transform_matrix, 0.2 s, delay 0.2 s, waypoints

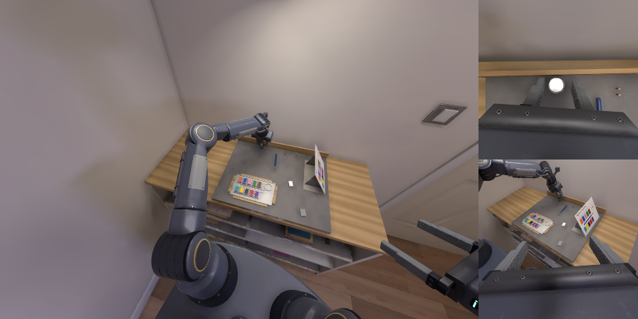R 291 -251 347, 59 64 -50, 73 -68 0, 110. L 741 211 76, 46 1 -89, 4 -100 1, 47. Base. Camera 43 34 715, 59 28 -75, 43 -90 0
right matrix: 0.343 0.733 0.588 0.291 0.364 -0.680 0.636 -0.251 0.866 -0.004 -0.500 0.347; gripper: 0.110
left matrix: 0.885 0.042 0.464 0.741 0.040 -0.999 0.014 0.211 0.465 0.006 -0.885 0.076; gripper: 0.047
base: 0.000 0.000 0.000

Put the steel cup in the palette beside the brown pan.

right matrix: 0.342 0.733 0.588 0.290 0.364 -0.680 0.637 -0.251 0.866 -0.003 -0.500 0.347
left matrix: 0.874 0.137 0.467 0.745 0.122 -0.991 0.063 0.213 0.471 0.002 -0.882 0.074
base: 0.000 0.001 0.000
